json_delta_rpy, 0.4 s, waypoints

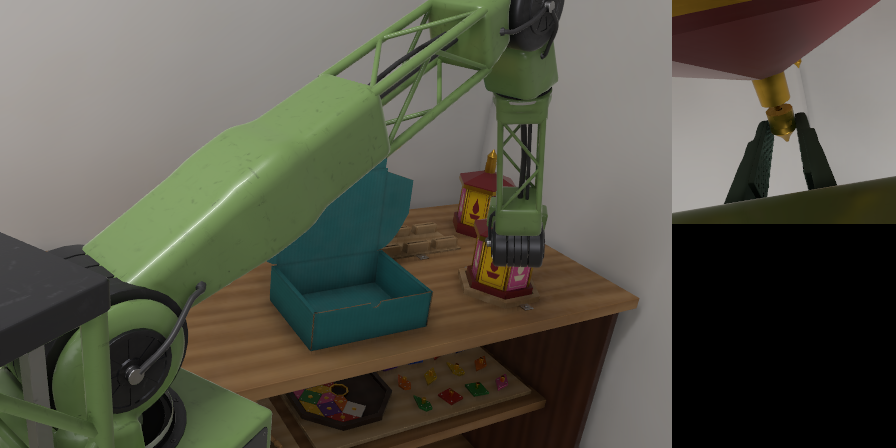R 1071 -146 222, 96 28 5, -28 96 0, 26. Base. Camera -297 -432 681, 82 43 -39, 50 -86 9

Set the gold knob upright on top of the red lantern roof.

{"arm": {"position": {"x": 0.0, "y": 0.0, "z": -6.0}, "grip": 0.00}, "base": {"forward": 0.1, "left": 0.0, "turn_left": 0.0}}
